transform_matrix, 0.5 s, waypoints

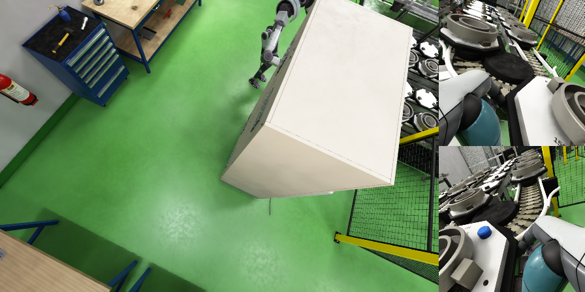R 625 -133 81, -21 74 -64, 97 21 -8, 43, tips 5 16 151, 20 104 155, 8 54 91. L 547 133 82, 24 -73 -63, -93 -37 7, 44, tips 5 -15 151, 20 -105 154, 8 -54 91. Base. Camera 794 -2167 1769, -14 29 -95, 71 70 11
right matrix: -0.081 0.974 -0.212 0.625 0.642 0.214 0.737 -0.133 0.763 -0.076 -0.642 0.081; gripper: 0.043; thumb: 0.005 0.016 0.151; index: 0.020 0.104 0.155; middle: 0.008 0.054 0.091
left matrix: 0.287 -0.926 0.244 0.547 -0.570 -0.370 -0.734 0.133 0.770 0.072 -0.634 0.082; gripper: 0.044; thumb: 0.005 -0.015 0.151; index: 0.020 -0.105 0.154; middle: 0.008 -0.054 0.091
base: 0.000 0.000 0.000

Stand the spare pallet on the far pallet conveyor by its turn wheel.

right matrix: -0.088 0.971 -0.224 0.704 0.650 0.226 0.726 -0.118 0.755 -0.082 -0.650 0.094; thumb: 0.021 0.015 0.153; index: 0.021 0.101 0.154
left matrix: 0.292 -0.929 0.229 0.630 -0.569 -0.361 -0.739 0.128 0.769 0.085 -0.634 0.094; gripper: 0.041; thumb: 0.021 -0.016 0.153; index: 0.021 -0.100 0.154; middle: 0.008 -0.054 0.089
